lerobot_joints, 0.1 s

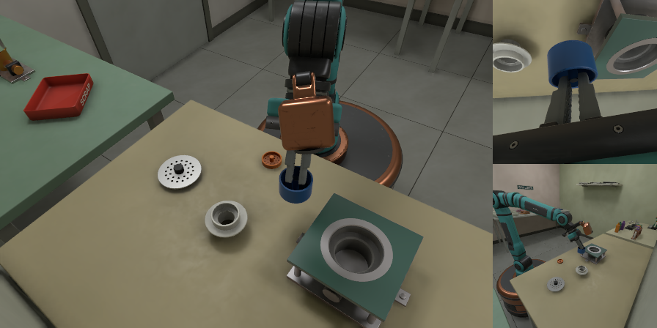R joints -45 -12 115 -1 40 1, 486 425 127, 43 42 -80, -70 71 0, 10. Camera 716 705 559, -30 -60 -74, -85 52 -7
{"j1.pos": -45.2, "j2.pos": -12.1, "j3.pos": 114.5, "j4.pos": -0.9, "j5.pos": 40.4, "j6.pos": 1.0, "grip.pos": 9}

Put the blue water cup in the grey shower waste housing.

{"j1.pos": -50.9, "j2.pos": -7.1, "j3.pos": 109.6, "j4.pos": -0.6, "j5.pos": 40.0, "j6.pos": 0.5, "grip.pos": 0}
